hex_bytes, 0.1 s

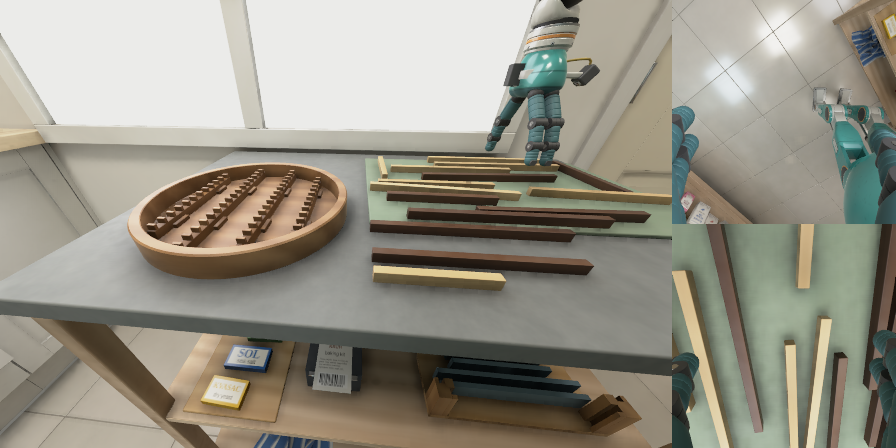R 331 108 431, -1 100 -10, -9 -10 -99, 126, tips 0 -75 146, 12 74 146, -12 74 147. L -433 -117 -230, 1 100 0, 69 -1 72, 126, tips 0 75 145, 12 -74 147, -12 -74 147. Base. Head -46 33. Camera 196, 0 54 84, 100 0 0

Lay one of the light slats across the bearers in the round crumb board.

7F17EE8058008008002358008347FF8007C78018007C6801800800800800800800000800800800800800800800800800800800800800800
